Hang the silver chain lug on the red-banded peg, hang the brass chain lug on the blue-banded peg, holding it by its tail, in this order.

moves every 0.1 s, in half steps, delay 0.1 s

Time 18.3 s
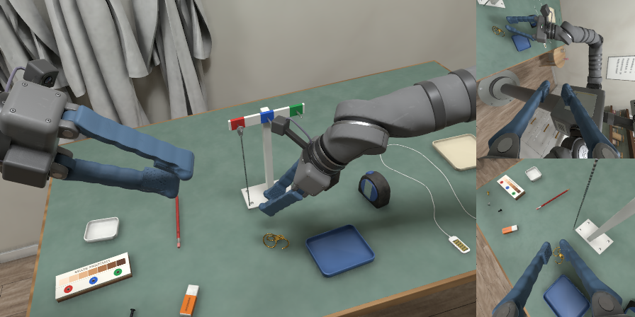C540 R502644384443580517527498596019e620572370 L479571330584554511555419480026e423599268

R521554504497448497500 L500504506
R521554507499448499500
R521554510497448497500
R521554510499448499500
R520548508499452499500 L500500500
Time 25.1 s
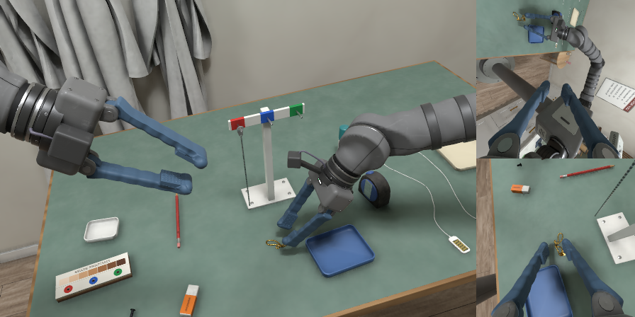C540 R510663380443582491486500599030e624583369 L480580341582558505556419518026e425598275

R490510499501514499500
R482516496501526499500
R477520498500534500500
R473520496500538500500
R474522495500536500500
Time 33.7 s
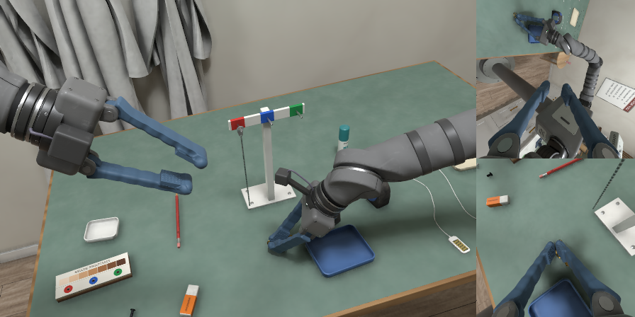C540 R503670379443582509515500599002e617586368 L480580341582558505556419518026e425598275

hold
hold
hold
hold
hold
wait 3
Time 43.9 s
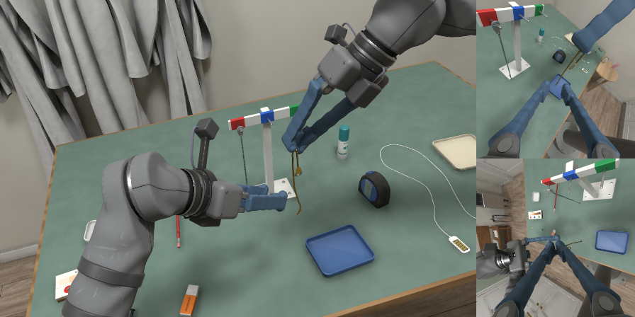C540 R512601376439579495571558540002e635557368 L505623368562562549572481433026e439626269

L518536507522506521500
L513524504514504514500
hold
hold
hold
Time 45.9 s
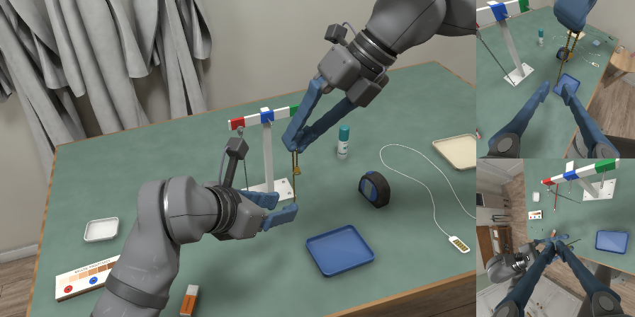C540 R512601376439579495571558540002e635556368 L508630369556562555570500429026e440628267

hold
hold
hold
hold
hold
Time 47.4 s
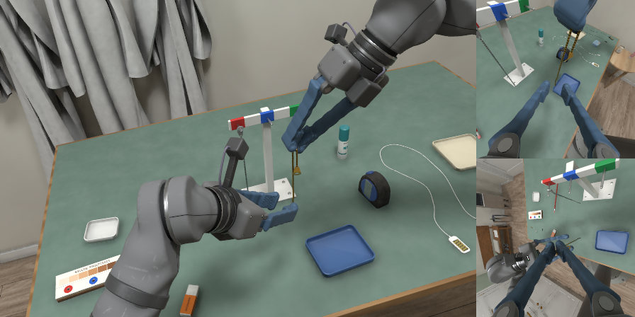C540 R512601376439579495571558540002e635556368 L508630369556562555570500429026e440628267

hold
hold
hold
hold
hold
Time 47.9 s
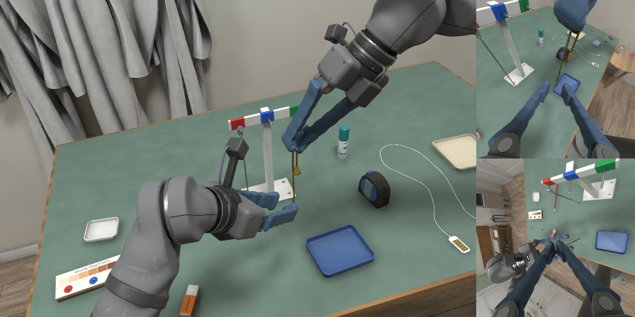C540 R512601376439579495571558540002e635556368 L508630369556562555570500429026e440628267

hold
hold
hold
hold
hold
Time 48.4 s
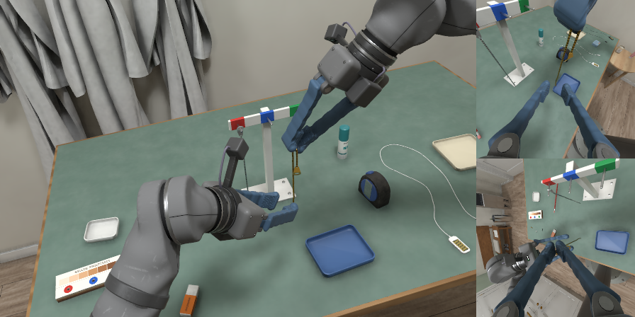C540 R512601376439579495571558540002e635556368 L508630369556562555570500429026e440628267

hold
hold
hold
hold
hold
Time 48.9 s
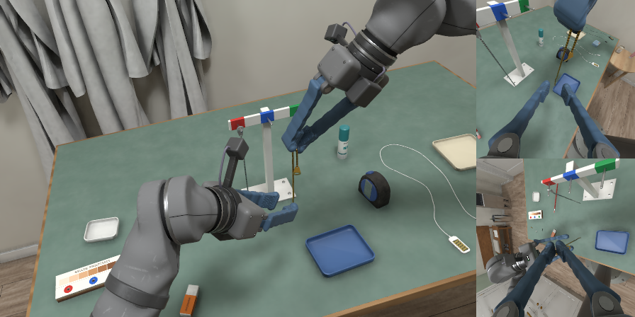C540 R512601376439579495571558540002e635556368 L508630369556562555570500429026e440628267

hold
hold
hold
hold
hold
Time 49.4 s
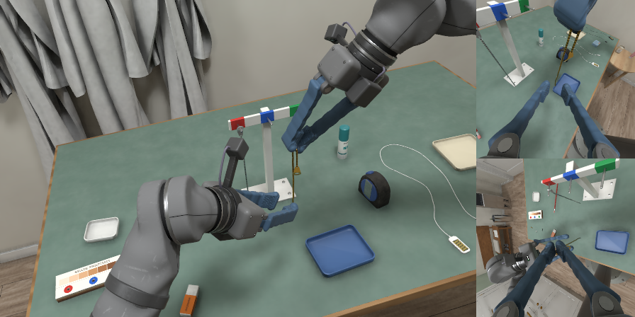C540 R512601376439579495571558540002e635556368 L508630369556562555570500429026e440628267

hold
hold
hold
hold
hold
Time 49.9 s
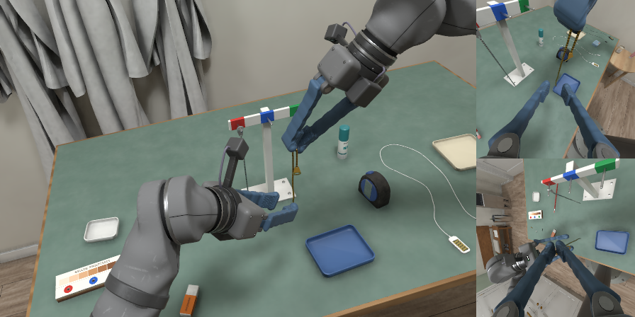C540 R512601376439579495571558540002e635556368 L508630369556562555570500429026e440628267

hold
hold
hold
hold
hold
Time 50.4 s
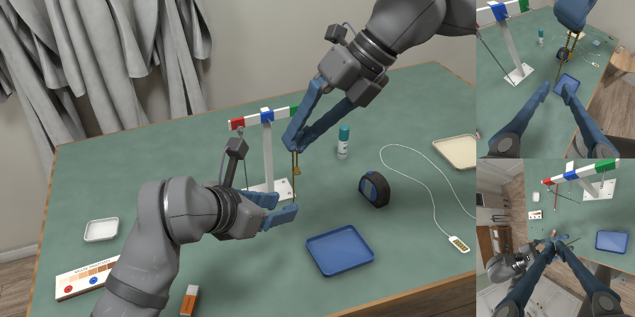C540 R512601376439579495571558540002e635556368 L508630369556562555570500429026e440628267

hold
hold
hold
hold
hold
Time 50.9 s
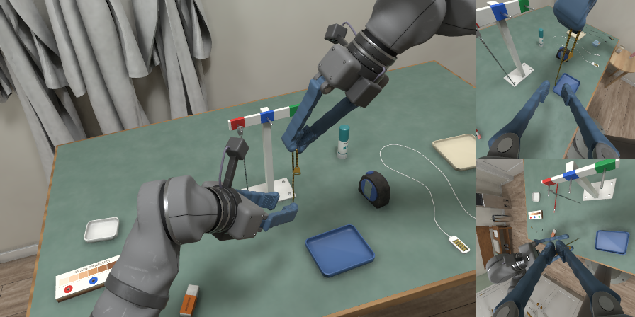C540 R512601376439579495571558540002e635556368 L508630369556562555570500429026e440628267

hold
hold
hold
hold
hold
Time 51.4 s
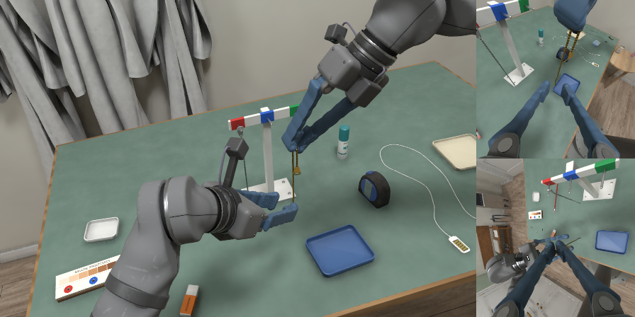C540 R512601376439579495571558540002e635556368 L508630369556562555570500429026e440628267

hold
L506500506
L511500511
L520500519500502500500
L526500525
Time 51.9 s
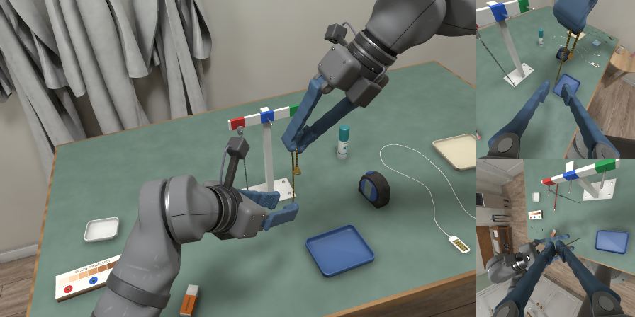C540 R512601376439579495571558540002e635556368 L509630370556562555570500429026e441629267

L527498526
L523498522503500500500
L516498515
hold
L503500503500500500500
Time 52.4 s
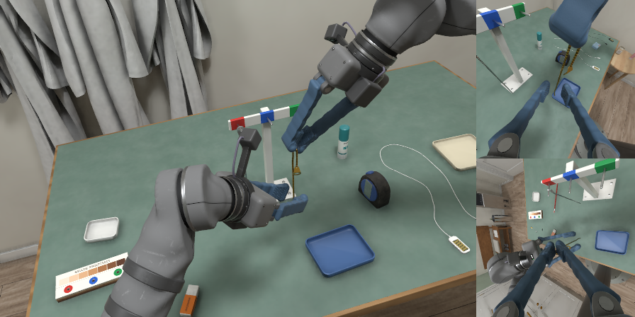C540 R512601376439579495571558540002e635556368 L513629374557561555570500428026e443629273

L501500501500500500474
hold
hold
hold
hold
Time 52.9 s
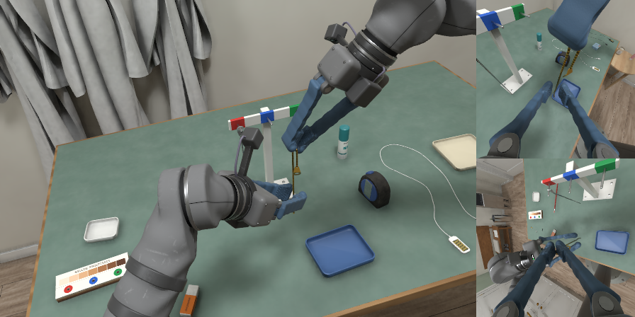C540 R512601376439579495571558540002e635556368 L514629375557561555570500428002e444629273

hold
hold
hold
hold
hold
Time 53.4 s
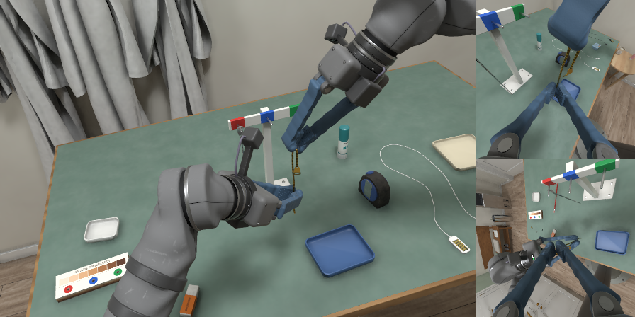C540 R512601376439579495571558540002e635557368 L514629375557561555570500428000e444629273

hold
hold
hold
hold
hold
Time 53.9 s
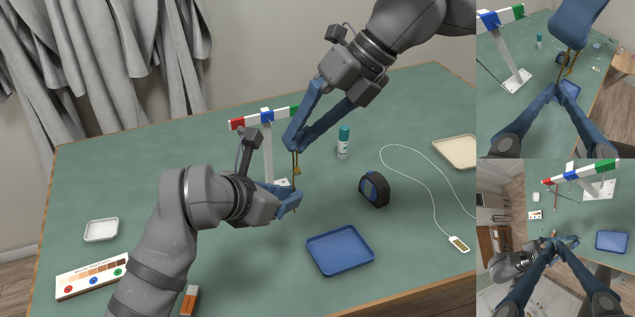C540 R512601376439579495571558540002e635557368 L514629375557561555570500428000e444629273

hold
hold
hold
hold
hold
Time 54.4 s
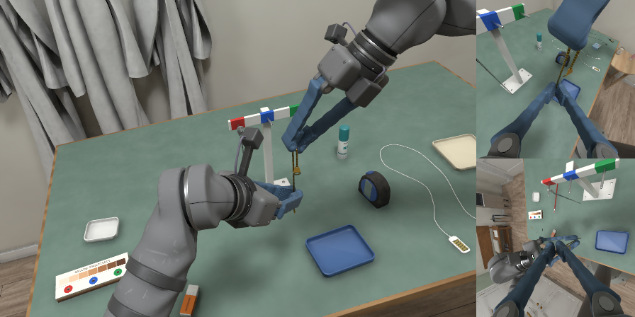C540 R512601376439579495571558540002e635556368 L514629375557561555570500428000e444629273

hold
hold
hold
hold
hold
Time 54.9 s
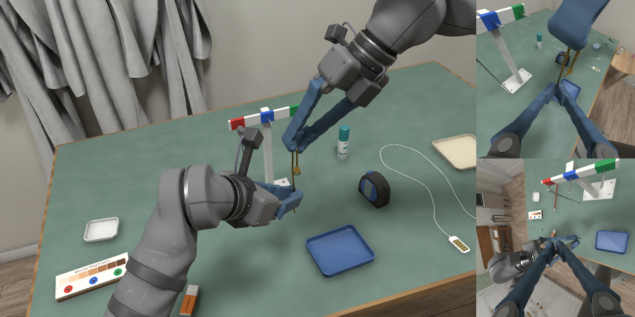C540 R512601376439579495571558540002e635556368 L514629375557561555570500428000e444629273

hold
hold
hold
hold
hold
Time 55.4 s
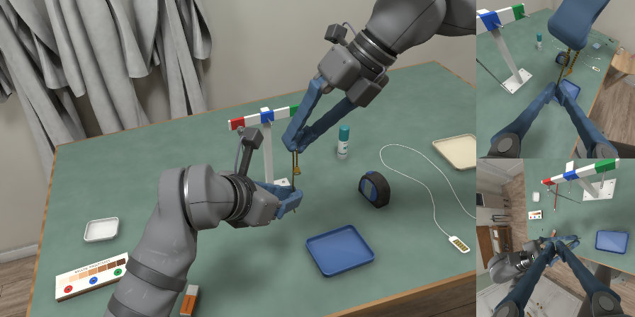C540 R512601376439579495571558540002e635556368 L514629375557561555570500428000e444629273

hold
hold
hold
hold
hold
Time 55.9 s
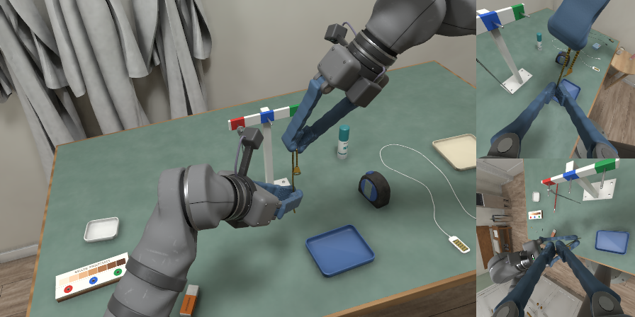C540 R512601376439579495571558540002e635556368 L514629375557561555570500428000e444629273

hold
hold
hold
hold
hold
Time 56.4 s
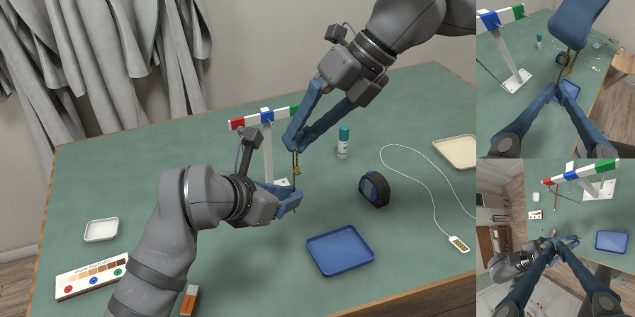C540 R512601376439579495571558540002e635556368 L514629375557561555570500428000e444629273

hold
hold
hold
L491496486499500501500
R503500500499500501500 L481488473e487494482
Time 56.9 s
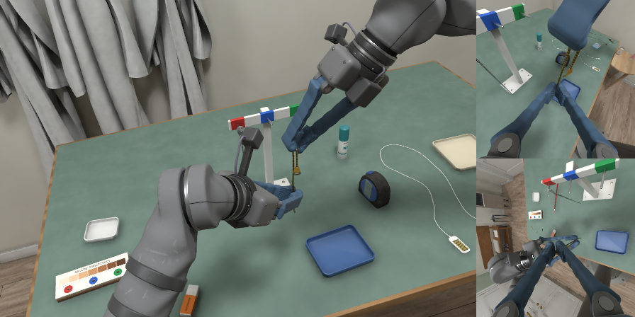C540 R512601376439579495571558540002e635556368 L514629375557561555570500428000e444629273

R507502501497500503500 L471472458
R513502501496498504500 L467458451497500503500
R517502503494496506500 L469442451
R520500503493496507500 L472428457497500503500
R523500502490496507500 L482420464
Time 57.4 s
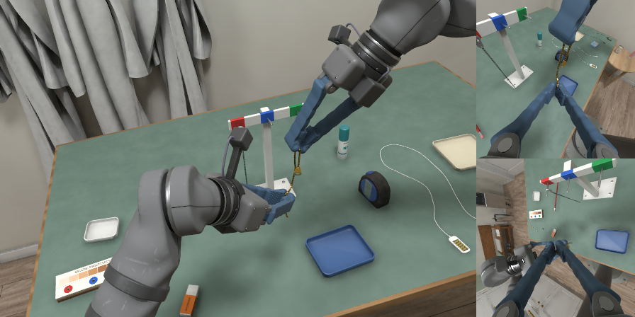C540 R514601376437577493570560539002e638559368 L508623367555563555570501428000e437624269

R525500502489496509500 L488414472496500501500
R530502504489494509500 L498410482e481452540
R530502504487494510500 L506408491497502503500e487450554
R530502504486494509500 L516410498e495450565
R530504504487494507500 L524412507497502503500
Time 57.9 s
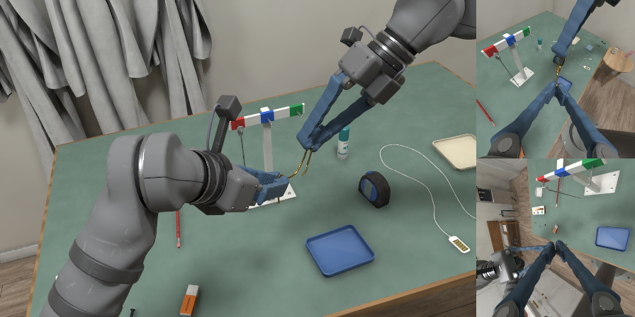C540 R519601376433573486565566537002e643563368 L507608363555564554570500429000e434617273

R527502504487494507500 L534418516
R525502502489494506500 L543424525
R523502502489494506500 L551436533499500501500
R520502503490494504500 L559448540499500501500
L559464540499500501500
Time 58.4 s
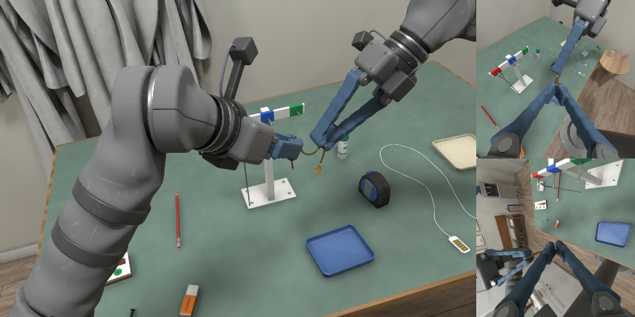C540 R524602377431569478561572534002e648568366 L513592366554566552569500428000e435606289

R510500501 L550476535
L533486524
R503500500499500501500
L507498507500500500500
hold
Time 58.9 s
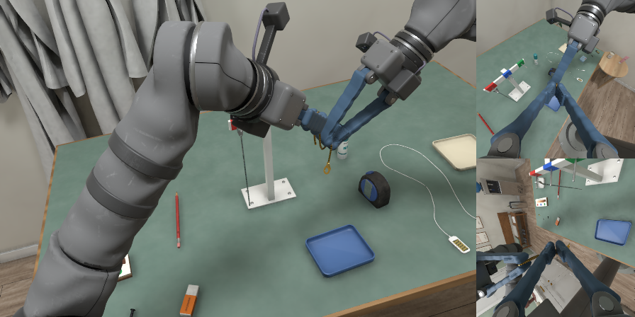C540 R526602377430567474559574533002e649569366 L522587372554567552569500428000e441601300

L501500501
hold
hold
hold
hold
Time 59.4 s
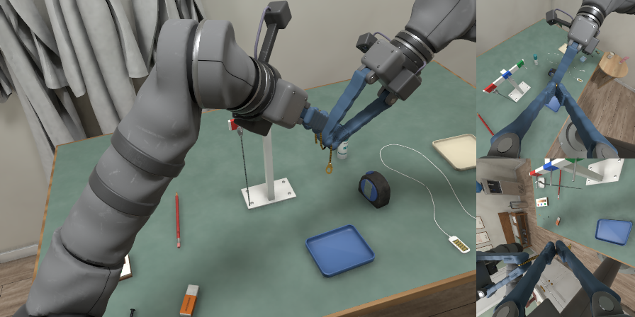C540 R526602377430567474559574533002e649569366 L522587372554567551569500428000e441601300

hold
hold
hold
hold
R500500500500500500524
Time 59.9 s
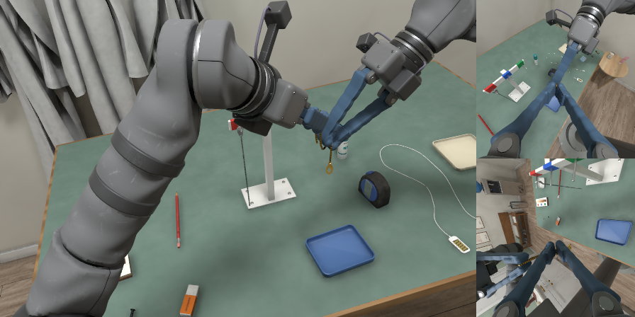C540 R526602377430567474559574533002e649569366 L522587372554567552569500428000e441601300

hold
hold
hold
hold
hold
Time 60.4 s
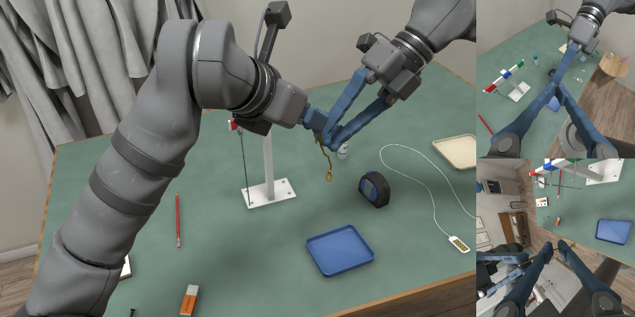C540 R526602377430567474559574533023e649569366 L522587372554567552569500428000e441601300

R504504501
R513508504
R520514508499502499500
R524518510493504496500
R523520508484510493500
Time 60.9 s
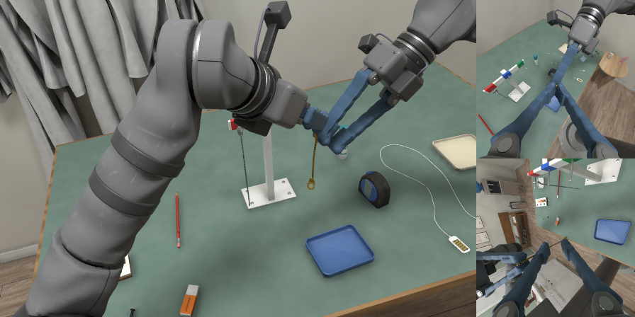C540 R528603378430567474559574532026e651570365 L522587372554567552569500428000e441601300

R514518505476516490500
R509516503469522486500
R504512501464526485500
R501512501463526484500
R501510501463526484500
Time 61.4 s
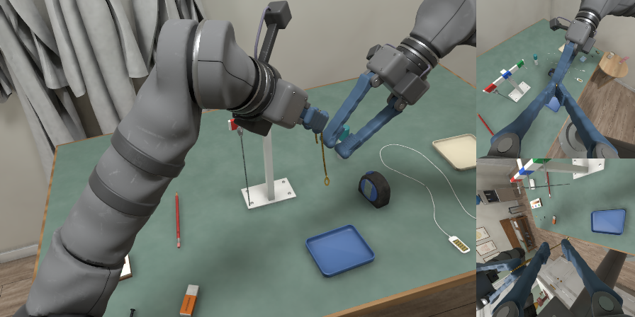C540 R530606379432567471566574514026e651571365 L522587372554567552569500428000e441601300

R500510500463526481500
R500510500463528481500
R501510501464528479500
R503510500464528479500
R501510501464528479500
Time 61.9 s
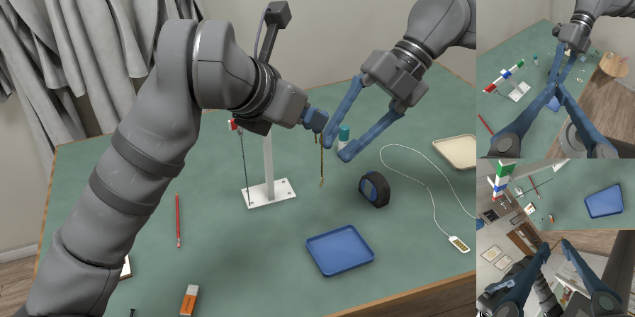C540 R530608379434567467575565484026e649571366 L522587372554567552569500428000e441601300

R500510500464526479500
R501512499464526479500
R500512500464528479500
R503512500466528478500
R503510500466528478500
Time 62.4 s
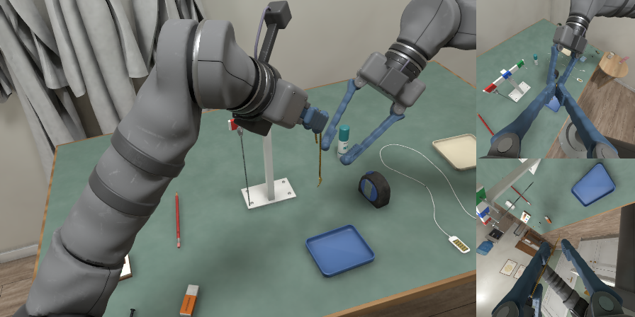C540 R531610379437568462577547456026e646570367 L522587372554567552569500428000e441601300

R501510501466528478500
R500510500467528476500
R500510500467528476500
R501510499467526476500
R503510500470526476500
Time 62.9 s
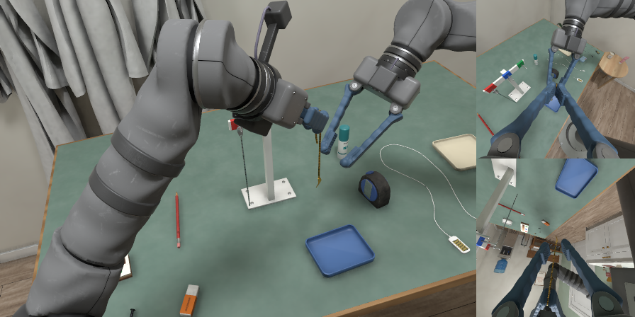C540 R531612379440568458571522434026e644570367 L522587372554567552569500428000e441601300

R501510501473522479500
R501508501480518483500
R500504500487510490500
hold
hold
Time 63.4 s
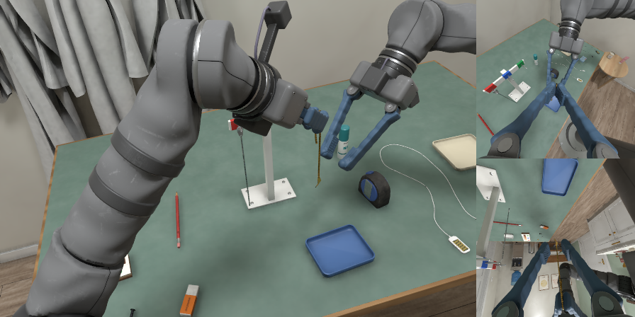C540 R531614379442568455563501422026e642569368 L522587372554567552569500428000e441601300

hold
hold
hold
hold
R494510494499506499500
